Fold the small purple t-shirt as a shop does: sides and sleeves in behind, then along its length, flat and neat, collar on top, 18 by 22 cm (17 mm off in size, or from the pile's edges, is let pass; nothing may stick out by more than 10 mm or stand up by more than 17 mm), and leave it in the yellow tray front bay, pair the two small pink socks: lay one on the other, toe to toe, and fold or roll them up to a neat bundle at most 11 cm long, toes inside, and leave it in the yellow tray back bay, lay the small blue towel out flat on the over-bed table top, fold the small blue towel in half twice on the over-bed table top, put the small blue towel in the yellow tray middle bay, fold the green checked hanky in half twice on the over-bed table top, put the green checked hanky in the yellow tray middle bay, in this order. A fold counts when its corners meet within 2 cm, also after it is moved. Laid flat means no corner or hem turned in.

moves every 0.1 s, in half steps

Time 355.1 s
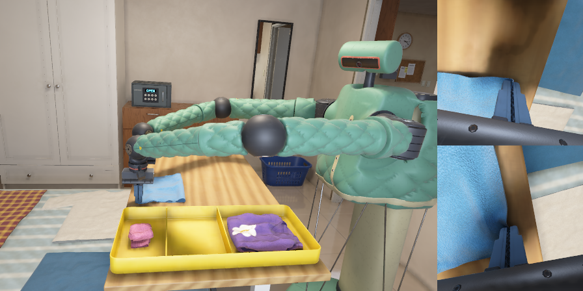C516 R421636562500600500401500487003e508561654 L430637510500600500401500486002e534546444

R504496500500498500497 L504494500500500500507
R508490499500498498500 L508488499e490508517
R514478500500500496500 L514476500501500496500e494500515
R523466503501500492500 L525464503501500492500
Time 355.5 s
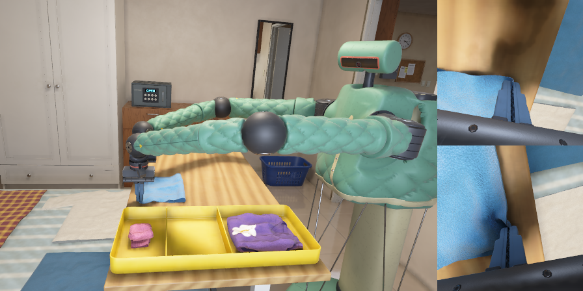C516 R422634563503600500401503486002e508561655 L431634510503600501401503486002e534543444

R535456508503500490500 L537458505501500490500
R545452508502500488507e500486498 L547452508502500488500
R549450508502500486500e500482498 L549450508504500485500
R549452508502500486500 L549452508502500486500
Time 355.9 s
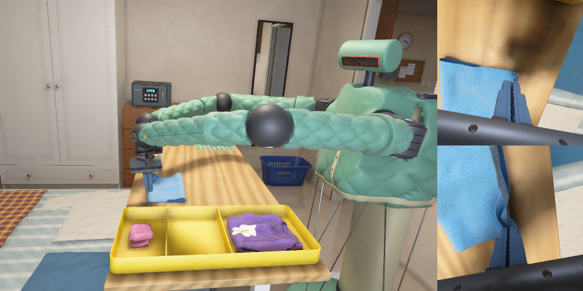C516 R432624565512599502402512486002e509555658 L441624512512599502402512486002e536538440

R547454508502500488500 L547456506502500488500
R547452508502500488500 L549452508502500488500
R549452508502500488500 L549452508500500488500
R549450508501500490500 L549452508501500490500e502488502
